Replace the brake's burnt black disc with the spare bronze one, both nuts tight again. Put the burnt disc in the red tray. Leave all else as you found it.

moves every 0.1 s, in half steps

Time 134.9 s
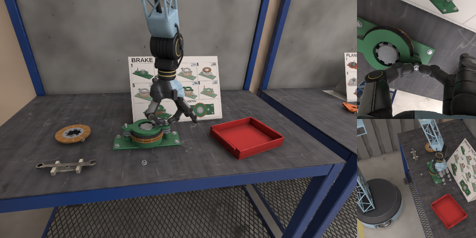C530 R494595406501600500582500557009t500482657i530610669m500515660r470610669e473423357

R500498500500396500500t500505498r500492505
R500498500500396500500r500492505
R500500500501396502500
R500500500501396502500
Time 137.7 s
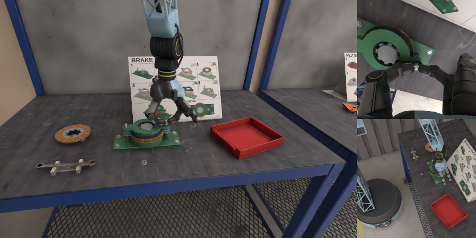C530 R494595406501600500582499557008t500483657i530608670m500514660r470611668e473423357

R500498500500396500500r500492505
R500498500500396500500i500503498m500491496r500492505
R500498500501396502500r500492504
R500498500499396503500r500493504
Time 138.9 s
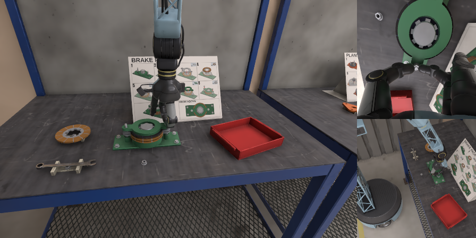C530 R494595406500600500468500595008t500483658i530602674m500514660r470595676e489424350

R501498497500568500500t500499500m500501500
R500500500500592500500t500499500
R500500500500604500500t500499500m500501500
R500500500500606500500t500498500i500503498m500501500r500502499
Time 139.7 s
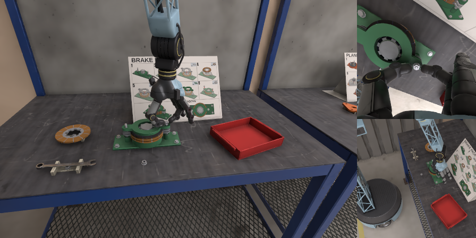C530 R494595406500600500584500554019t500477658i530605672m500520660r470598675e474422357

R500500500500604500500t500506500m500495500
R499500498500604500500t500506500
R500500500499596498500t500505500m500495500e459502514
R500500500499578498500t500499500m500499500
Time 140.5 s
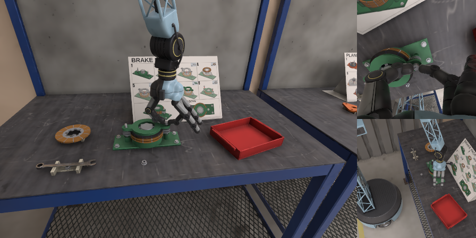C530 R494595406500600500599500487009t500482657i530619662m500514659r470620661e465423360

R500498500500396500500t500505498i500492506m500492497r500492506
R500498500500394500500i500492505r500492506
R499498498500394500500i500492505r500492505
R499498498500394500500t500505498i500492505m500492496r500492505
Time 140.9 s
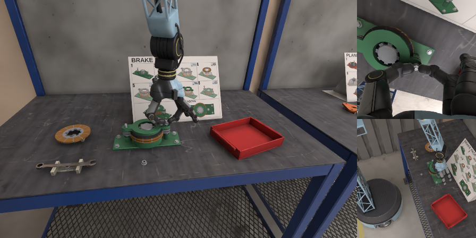C530 R494595406501600500582499557008t500483657i530609669m500514660r470610668e474423357

R499498498500396500500i500492505r500492505
R499498498500396500500i500492505r500492505
R500498500500396500500i500493504r500492504
R502498499498396501500r500493504
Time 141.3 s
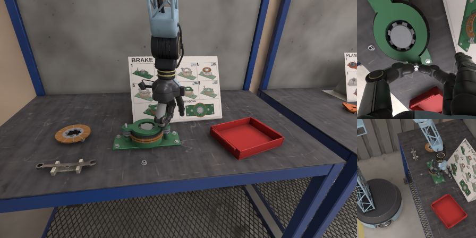C530 R494595406501600500521500598008t500483657i530600674m500514660r470600674e482423354

R502498499499404503500r500494503
R502498499501422502500t500504498m500494497r500497501e545506477
R502498499500468500500t500501499i500501500m500498499r500501499
R502498499500516500500t500499500m500501500r500504498
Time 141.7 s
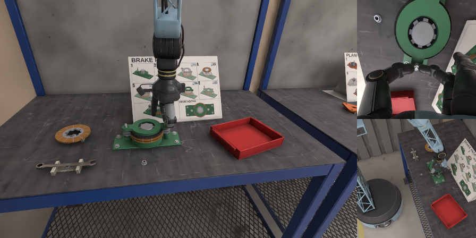C530 R494595406501600500469500595008t500483658i530598675m500515660r470596676e489424350

R500498500500562500500
R499498498500592500500t500499500
R499500498500606500500t500498500m500501500
R497500499500608500500t500496500m500503500
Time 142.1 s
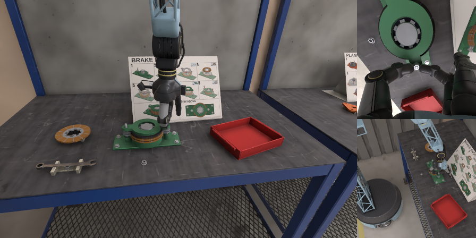C530 R494595406500600500515500599011t500482658i530599675m500516660r470599674e482423354

R500500500500606500500t500495500m500504499
R500500500500604500500t500497500e461498517
R500500500500604500500i500510494r500511494
R497500499500604500500t500503500i500525482m500498500r500526483
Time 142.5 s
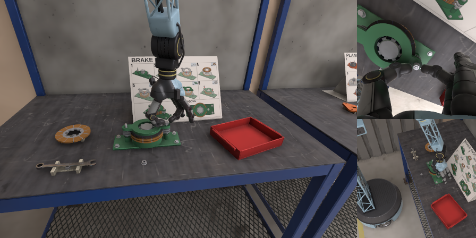C530 R494595406500600500584500554019t500478657i530601674m500520659r470602673e474422357

R500500500500606500500t500506500m500496500
R498500501500604500500i500515488
R500500500499594498500m500496500
R500500500499578498500t500498500m500496500
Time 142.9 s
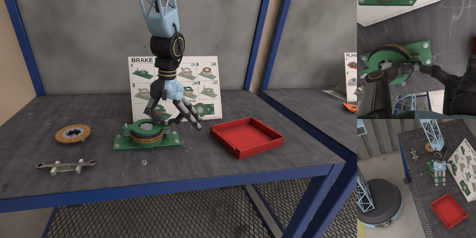C530 R494595406500600500599500485011t500482658i530624658m500516660r470622659e465423361

R500500500502534499500m500499501
R500500500500484500500t500501499i500499501m500498499r500501499
R502500499500436500500t500504498i500494505m500495497r500498502
R500500500500408500500t500506497i500493506m500492495r500494505e542498485
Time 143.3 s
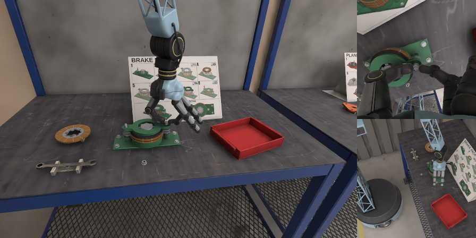C530 R494595406500600500598500479011t500481658i530624658m500515660r470622659e465423361

R500500500500396500500i500492506m500492496r500491507
R500500500500394500500i500492506r500491506
R500500500500394500500i500492506r500494504
R499500498500394500500i500492505r500498501
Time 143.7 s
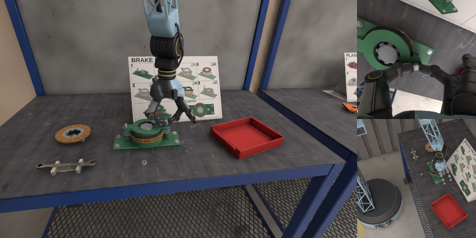C530 R494595406501600500582499557010t500482657i530613666m500515660r470607671e473422357

R499500498500396500500i500492505
R500500500500396500500t500505498i500492505r500503498e552504478
R500500500500396500500i500492505
R502500499500396500500i500492504
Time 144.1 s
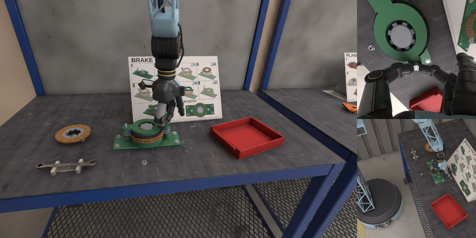C530 R494595406501600500521500598010t500482658i530603673m500516660r470604673e483423353

R502500499498404501500
R502500499498418501500
R502500499500452500500i500496501
R501500497501482502500
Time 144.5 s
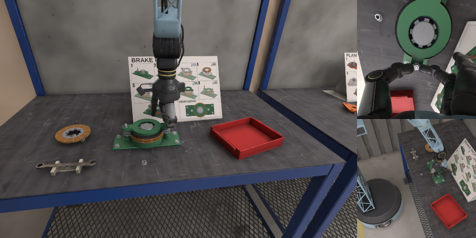C530 R494595406501600500465500594010t500482658i530596675m500516660r470604673e490424350

R499500498
R499500498500502500500
hold
hold
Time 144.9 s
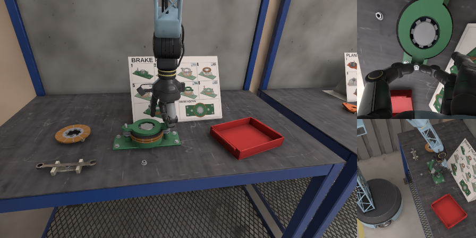C530 R494595406501600500464500593010t500482658i530594676m500516660r470604673e490424350

R501500497500518500500t500502499m500495498r500502499
R501500497500538500500t500500499m500499500r500501500
R499500498500568500500t500499500m500501500
R498500501500592500500
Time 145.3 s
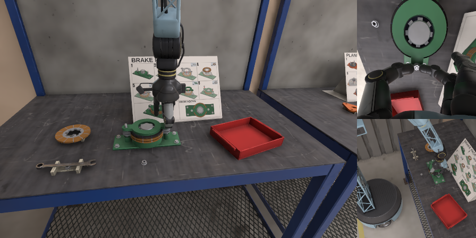C530 R494595405501600500488500599011t500482657i530594676m500516660r470604673e487424351

R500500500500604500500t500498501m500501500
R500500500500606500500t500498501i500502499m500502500r500502499
R500500500500606500500t500496500i500504498m500503500r500503498
R498500501500604500500t500497500
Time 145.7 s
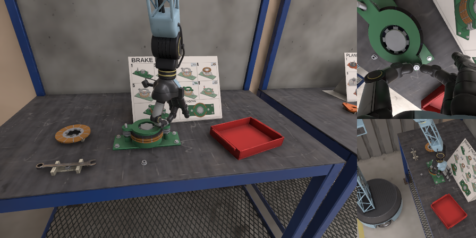C530 R494595405500600500559500581015t500480658i530596675m500518660r470605672e478423356

R498500501500604500500i500512494r500508494
R499500498500604500500t500503500i500528482m500498500r500519485
R499500498500604500500t500506500m500495500e460502515
R499500498500604500500m500495500
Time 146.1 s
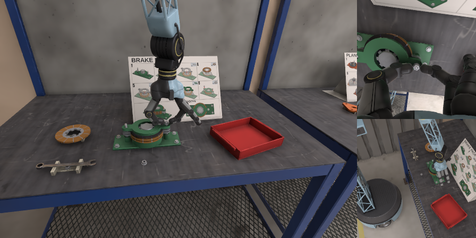C530 R494595405500600500598500520014t500481658i530620661m500518660r470621660e469423359

R498500501500596500500t500501500i500505496m500495500
R501500502499578498500i500501499m500498498r500501499
R501500502499532498500t500502498i500496503m500495497r500496503
R500500500500484500500t500504497i500493506m500493495r500493506
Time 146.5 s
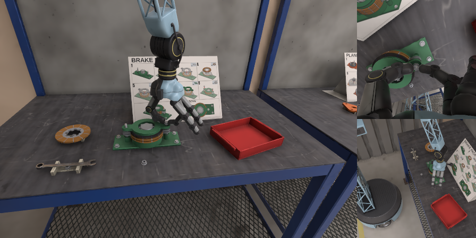C530 R494595406500600500595500468010t500482658i530623658m500515660r470623658e462423361

R499498498502438499500i500492506m500493496r500492506
R500498500502408499500t500505498i500492506m500492497r500492506
R500498500500394500500i500492506r500492506
R500498500500394500500i500492505r500492505e551496480
